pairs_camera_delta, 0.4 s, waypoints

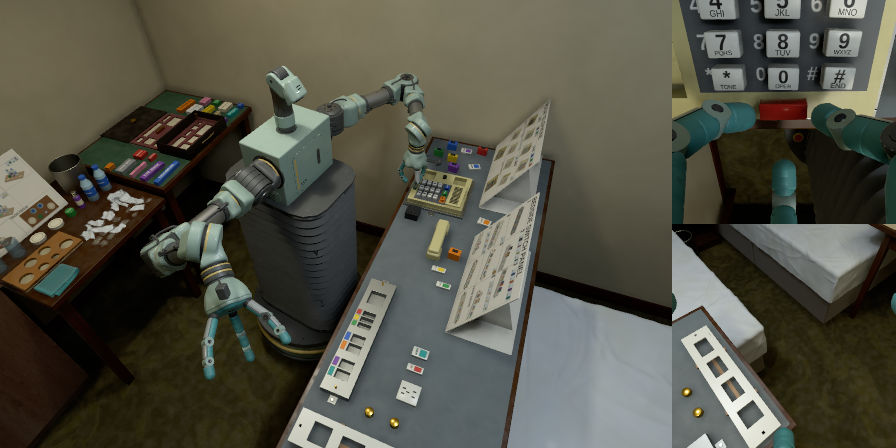R -165 246 815, 41 89 -22, -86 46 24, 142, tips 0 -82 147, 71 41 147, -71 41 147. L 306 -170 1711, 5 70 71, 9 71 -70, 43, tips 0 29 147, 26 -15 146, -26 -15 146. Base. Camera 1182, -6 -70 -71

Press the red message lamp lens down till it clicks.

R: position x=+0 y=+0 z=+0 rotation rx=-0.1 ry=+0.2 rz=+0.0 thumb thumb_x=+0 thumb_y=+0 thumb_z=+0 middle middle_x=+0 middle_y=+0 middle_z=+0 | L: position x=+10 y=+3 z=-4 rotation rx=-0.1 ry=-0.3 rz=-0.4 grip=-14 thumb thumb_x=+0 thumb_y=-9 thumb_z=+0 index index_x=-7 index_y=+4 index_z=+0 middle middle_x=+5 middle_y=+3 middle_z=+0 | base forward=+0 left=+0 turn_left=+0.0
